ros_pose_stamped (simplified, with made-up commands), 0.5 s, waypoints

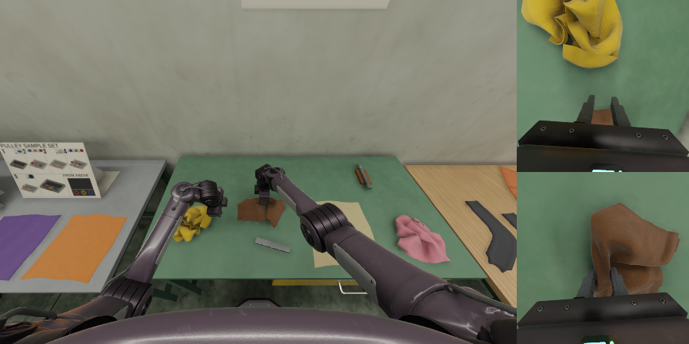R 601 -27 899, 0 0 -100, -100 1 0, 27. L 523 170 963, 26 -1 -97, 97 -2 26, 30. Base. Head 0 49. Camera 136 1 1652, 66 0 -75, 0 -100 0
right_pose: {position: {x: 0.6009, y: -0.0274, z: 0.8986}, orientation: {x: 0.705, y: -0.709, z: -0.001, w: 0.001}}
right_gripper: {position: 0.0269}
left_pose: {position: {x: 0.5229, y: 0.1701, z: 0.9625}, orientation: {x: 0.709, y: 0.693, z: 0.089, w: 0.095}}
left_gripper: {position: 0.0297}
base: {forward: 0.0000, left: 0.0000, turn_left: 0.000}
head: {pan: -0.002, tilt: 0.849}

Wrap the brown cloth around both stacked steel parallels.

right_pose: {position: {x: 0.6015, y: -0.0271, z: 0.8962}, orientation: {x: 0.705, y: -0.709, z: -0.001, w: 0.002}}
right_gripper: {position: 0.0499}
left_pose: {position: {x: 0.5231, y: 0.1705, z: 0.9624}, orientation: {x: 0.709, y: 0.693, z: 0.089, w: 0.095}}
base: {forward: 0.0000, left: -0.0002, turn_left: 0.000}
head: {pan: -0.004, tilt: 0.847}
